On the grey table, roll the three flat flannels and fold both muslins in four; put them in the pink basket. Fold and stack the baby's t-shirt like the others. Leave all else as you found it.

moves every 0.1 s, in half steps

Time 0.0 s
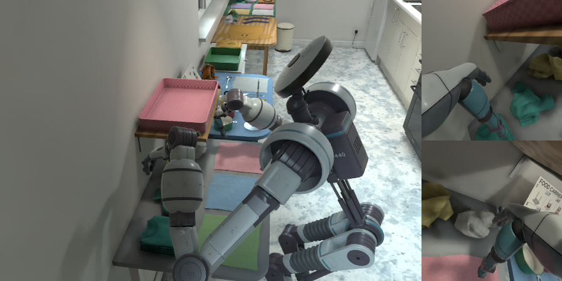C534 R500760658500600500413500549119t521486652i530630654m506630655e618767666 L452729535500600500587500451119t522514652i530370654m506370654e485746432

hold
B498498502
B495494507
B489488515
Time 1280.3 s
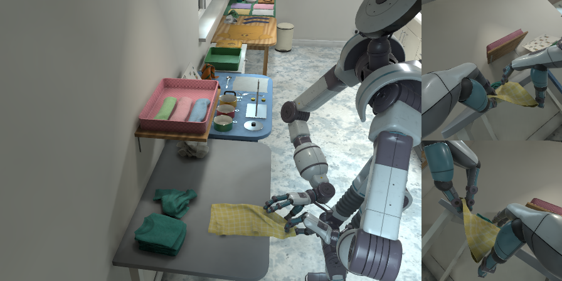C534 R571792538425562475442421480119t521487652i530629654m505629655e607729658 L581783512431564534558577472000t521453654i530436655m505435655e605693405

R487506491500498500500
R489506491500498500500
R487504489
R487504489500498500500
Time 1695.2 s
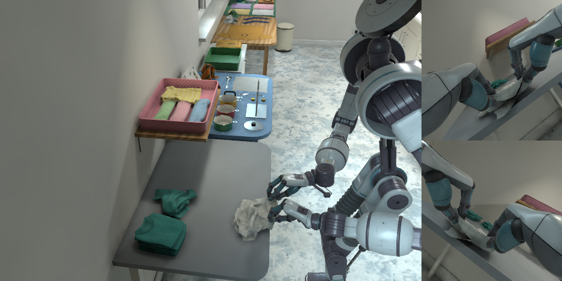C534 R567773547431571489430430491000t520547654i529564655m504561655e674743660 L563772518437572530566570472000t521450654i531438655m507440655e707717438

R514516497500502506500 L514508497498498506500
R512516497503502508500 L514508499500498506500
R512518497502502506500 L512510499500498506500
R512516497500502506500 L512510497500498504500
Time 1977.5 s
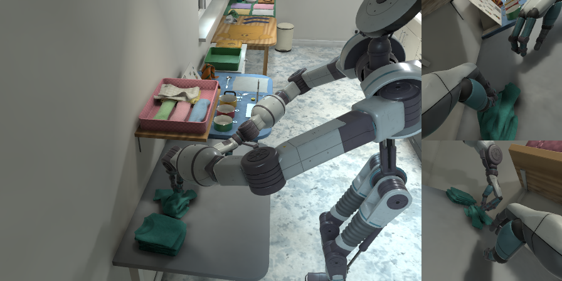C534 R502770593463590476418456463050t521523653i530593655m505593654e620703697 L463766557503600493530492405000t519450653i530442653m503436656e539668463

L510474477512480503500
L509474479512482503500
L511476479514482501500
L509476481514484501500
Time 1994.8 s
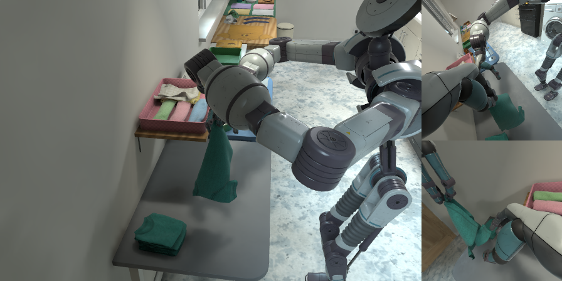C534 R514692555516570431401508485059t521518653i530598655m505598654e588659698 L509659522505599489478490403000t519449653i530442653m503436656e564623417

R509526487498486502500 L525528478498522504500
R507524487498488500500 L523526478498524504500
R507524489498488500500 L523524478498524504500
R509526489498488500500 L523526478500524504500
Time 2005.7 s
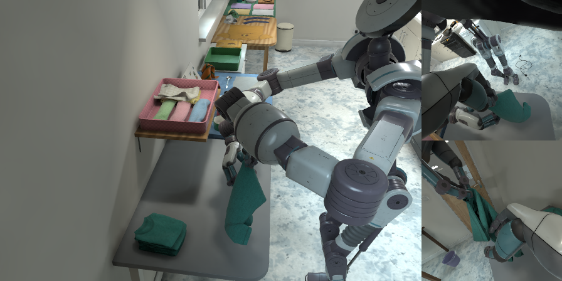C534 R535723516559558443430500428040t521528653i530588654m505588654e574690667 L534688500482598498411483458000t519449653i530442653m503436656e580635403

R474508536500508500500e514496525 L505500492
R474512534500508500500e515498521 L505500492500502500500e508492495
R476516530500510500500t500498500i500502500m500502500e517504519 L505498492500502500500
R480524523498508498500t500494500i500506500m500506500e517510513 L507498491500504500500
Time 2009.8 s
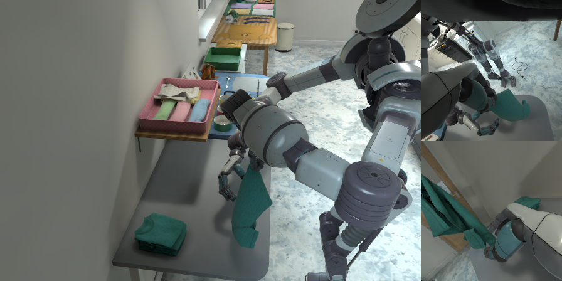C534 R529747525539551424411500454042t521527653i530589654m505590654e587699676 L539688495481598500408483465000t519449653i530442653m503436656e585635400

R521512491500512498500
R521510489498512500500e504502504
R519506485e512516497
R517508483
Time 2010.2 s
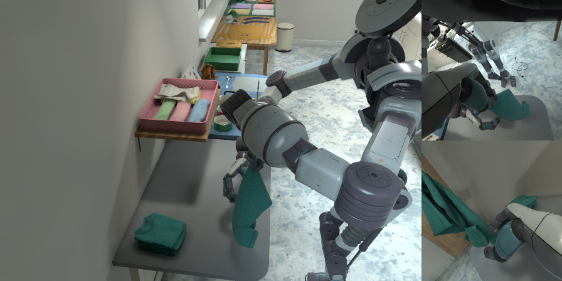C534 R533749522534550420408500461041t521527653i530589654m505589654e588699677 L539688495481598500408483465000t519449653i530442653m503436656e585635400

R511504481
R513506479
R512504477
R512504477
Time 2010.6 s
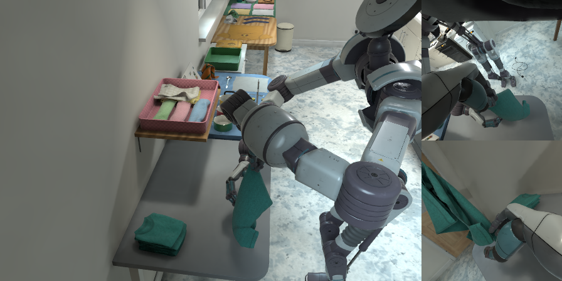C534 R536750518534550420408500461041t521527653i530589654m505589654e590704674 L539688495481598500408483465000t519449653i530442653m503436656e585635400

R511504479
R511504479
R513504479
R511504479
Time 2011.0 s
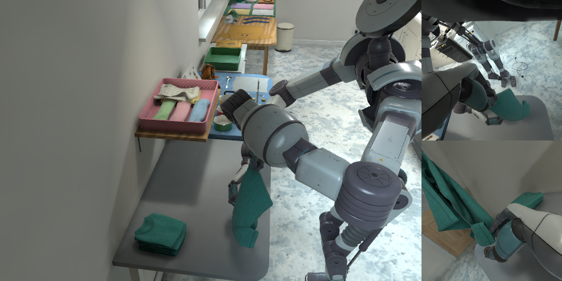C534 R538751514534550420408500461041t521527653i530589654m505589654e592709670 L539688495481598500408483465000t519449653i530442653m503436656e585635400

R507502487
hold
hold
hold
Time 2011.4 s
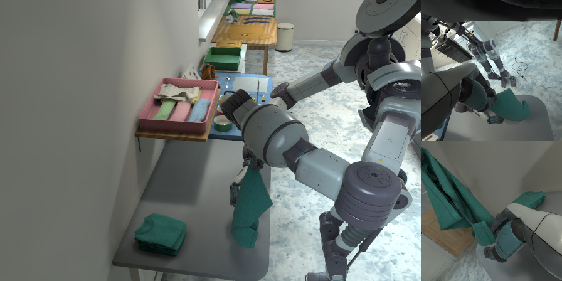C534 R539751512534550420408499461041t521527653i530589654m505589654e593711669 L539688495481598500408483465000t519449653i530442653m503436656e585635400

hold
hold
hold
hold
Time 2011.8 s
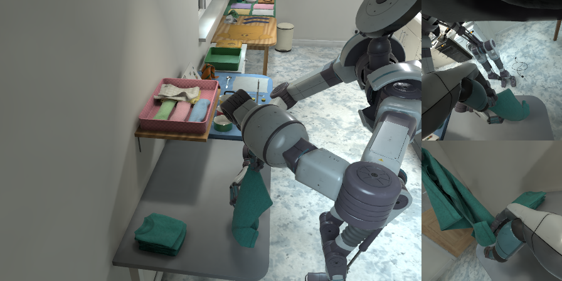C534 R539751512534550420408499461041t521527653i530589654m505589654e593711669 L539688495481598500408483465000t519449653i530442653m503436656e585635400

hold
hold
hold
hold
hold
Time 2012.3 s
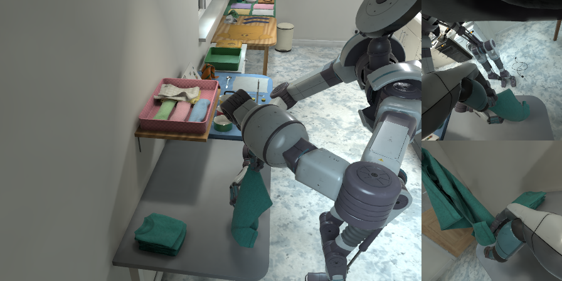C534 R539751512534550420408499461041t521527653i530589654m505589654e593711669 L539688495481598500408483465000t519449653i530442653m503436656e585635400

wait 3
Rt500499500i500501500
R500498496
R501496492t500505500i500497500m500498500
R501498488t500501500i500499500m500499500
R499500488t500503500i500496500m500496500
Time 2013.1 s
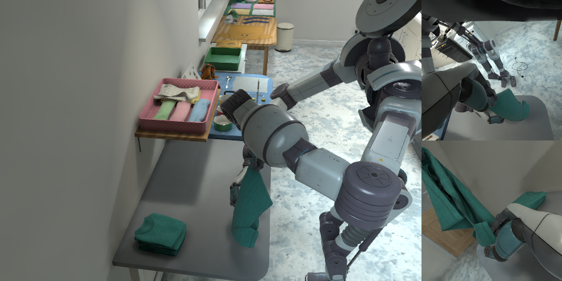C534 R539751511534550420408500461038t522529653i530588654m505588654e593712668 L539688495481598500408483465000t519449653i530442653m503436656e585635400

R497500492t500503500i500496500m500495500
R498498496i500496500
R498500498t500503500i500496500m500495500
R498500498t500503500i500496500m500495500
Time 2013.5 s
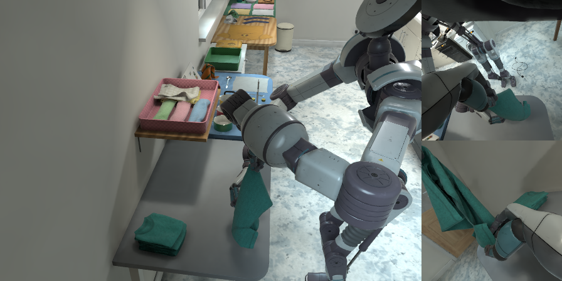C534 R539751510534550420408499461030t522532653i530583654m505582654e593712667 L539688495481598500408483465000t519449653i530442653m503436656e585635400

R496500498t500503500i500496500m500495500
Rt500505500i500496500m500495500
R496500498t500503500i500496500m500496500
R496500498t499504500i500496500m500496500
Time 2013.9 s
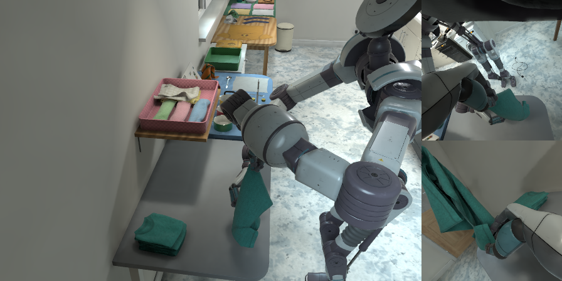C534 R538751509534550420408500461020t522537653i530578654m505576654e592712667 L539688495481598500408483465000t519449653i530442653m503436656e585635400

R496500498t499503500i500496500m500496500
R498500498t500504500i500496500
Rt500504500
Rt500504500i500496500m500498500
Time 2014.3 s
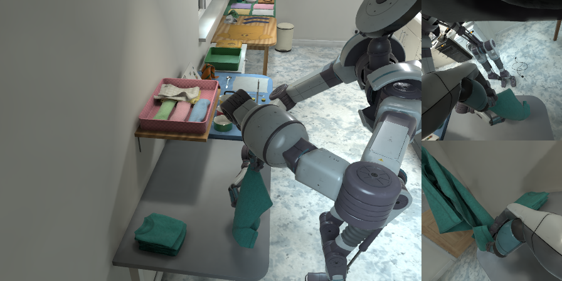C534 R537751509534550420408499461011t521541653i530573654m506572654e591712666 L539688495481598500408483465000t519449653i530442653m503436656e585635400

Rt500504500i500495500m500495500
Rt500504500i500495500
Rt500504500i500495500m500495500
Rt500504500i500495500m500495500
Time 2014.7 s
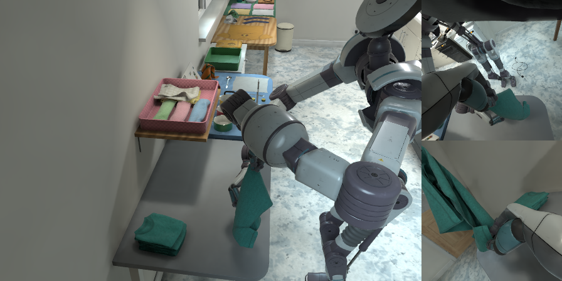C534 R537751509534550420408499461001t522546653i530567655m506567655e592712666 L539688495481598500408483465000t519449653i530442653m503436656e585635400

Rt500504500i500495500m500495500
Rt500504500i500494499m500495500
Rt500506500
Rt500505498m500498499
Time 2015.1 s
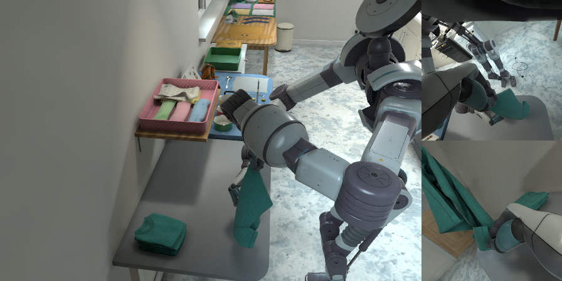C534 R537751509534550420408499461000t521546654i530565656m505561655e592712666 L539688495481598500408483465000t519449653i530442653m503436656e585635400

Rt502518494i499486495m501494497
Rt503530488i498478491m501490495
Rt504535485i498475489m501489494
hold
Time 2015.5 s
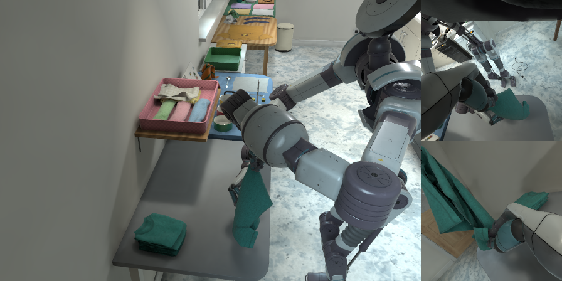C534 R537751509534550420408499461000t520549653i533560654m505559654e592712666 L539688495481598500408483465000t519449653i530442653m503436656e585635400

Ri496480491
Ri497479490
hold
R500500500
hold
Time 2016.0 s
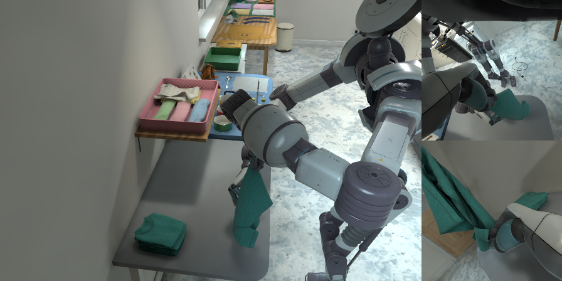C534 R537751509533550420408499461000t518550653i530561654m504559654e592712666 L539688495481598500408483465000t519449653i530442653m503436656e585635400

hold
hold
hold
hold
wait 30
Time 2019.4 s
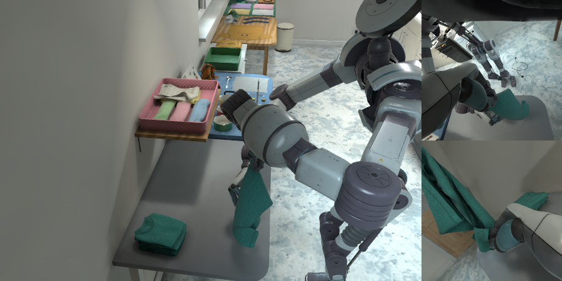C534 R537751509534550420408499461000t519549653i530561655m504559654e592712666 L539688495481598500408483465000t519449653i530442653m503436656e585635400

hold
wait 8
R501492512504502500500
R504484524506502500500 L500502502500498500500
R504478532508502499500 L500504504
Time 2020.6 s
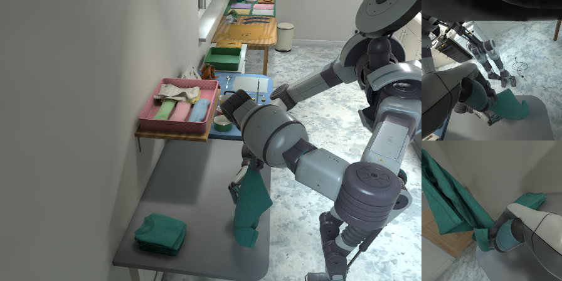C534 R537749511533552421408501462000t519549653i530562655m504559654e593712668 L539688495481598500408483464000t519449653i530442653m503436656e585635400

R504476532506502502500 L500504504498498502500
R504476532506502502500e510486527 L498504502
R506480532508502499500e508484528 L498504502
R504478530508502499500e506482526 L500504502500498502500
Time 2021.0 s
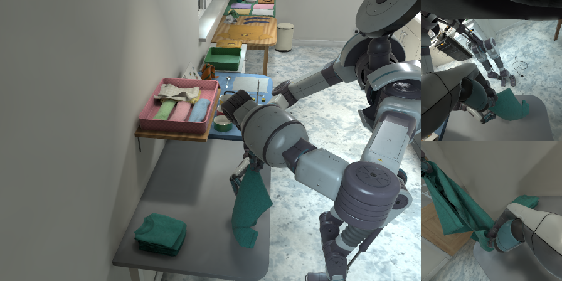C534 R538745518531556423407502463000t519549653i530562655m504559654e595710673 L538689496481598499409482464000t519449653i530442653m503436656e585635400

R504478530508502499500e508484526 L500504502
R504478532506502502500e508484526 L500504502
R504478532508502501500e508482526 L500504502
R504478532508502499500e508482524 L500504502498498502500
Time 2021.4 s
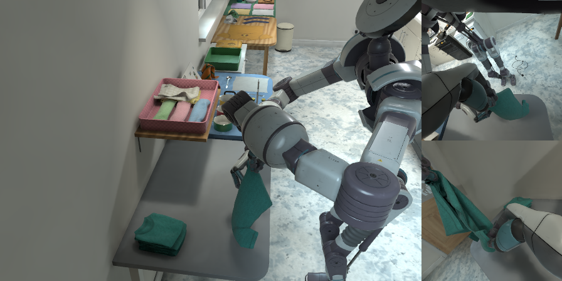C534 R539741525530560426406503465000t519549653i530562655m504559654e597707678 L538690496480598499409481463000t519449653i530442653m503436656e585635400

R504476530508502499500e506480524 L498502504
R506480530508502499500e506480524 L500506504
R504476528506502500500e504480522
R502472526508502499500e501478520 L498504502500498500500
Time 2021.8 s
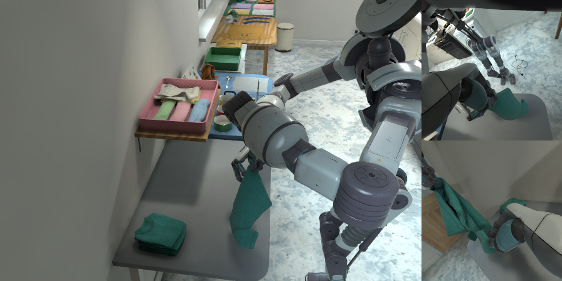C534 R540736531528564428406505467000t519549653i530562655m504559654e599703683 L538691497479598498410480462000t519449653i530442653m503436656e585635400

R502472526510504499500e497476518 L498506502
R504470524510504497500e493476517 L498506502502498500500
R504470524512504497500e493476515 L498506502502498500500
R504470524512502497500 L498506502
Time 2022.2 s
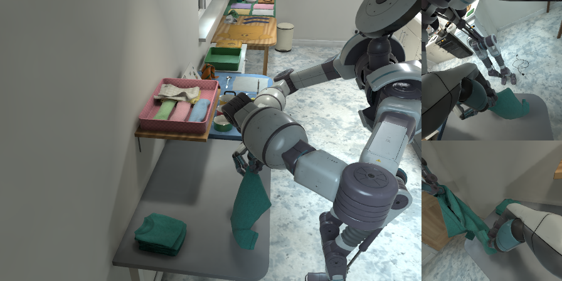C534 R541731536527568432405509471000t519549653i530561655m504559654e598699687 L538692497479598498410480461000t519449653i530442653m503436656e584636400

R502466522512502499500 L498506504500498498500
R502470522510504497500 L498508504500496498500
R502470522510504497500 L496508502
R502468524512504497500 L496506502502498500500
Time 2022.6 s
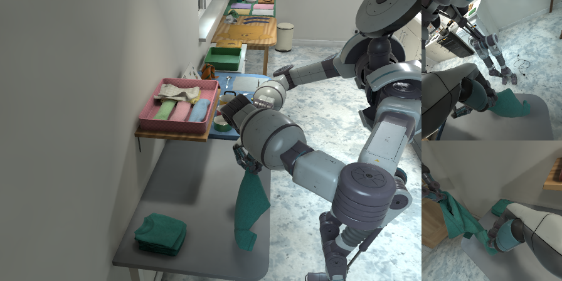C534 R541724541526573436404512474000t519549653i530561655m504559654e597694689 L537693498480598498411481459000t519449653i530442653m503436656e584636401

R504468522512502497500 L498506502
R504468522512502497500 L498506502500498498500
R504470522512504497500 L498506504500498498500
R501468520512504497500 L498508504
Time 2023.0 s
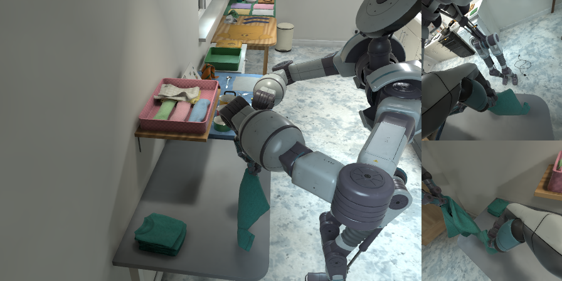C534 R541718546526577442404515478000t519549653i530561654m504559654e595688691 L537695498481598498411482458000t519449653i530442653m503436656e583637401

R501466518510502497500e482464507 L498506504502498500500
R501464516510502497500 L498506502502498498500
R501464514512502497500 L498506502502498498500
R501462512512502495500 L498508504502498498500
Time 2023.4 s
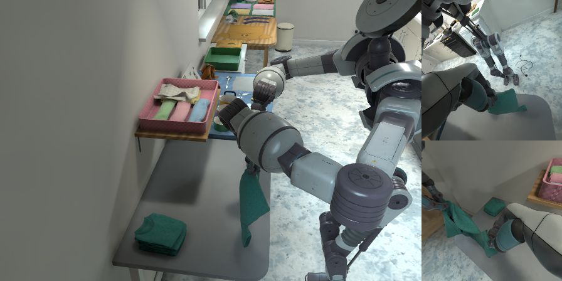C534 R542711550526581447404518481000t519550653i530561655m504559654e591681692 L537696499482598499412484456000t519449653i530442653m503436656e583637401

R499460510512502495500 L498508504502498498500
R501460508510500495500 L498506502502498496500
R501462508510500495500 L498506502502498496500
R501462508512502495500 L496506504502498496500
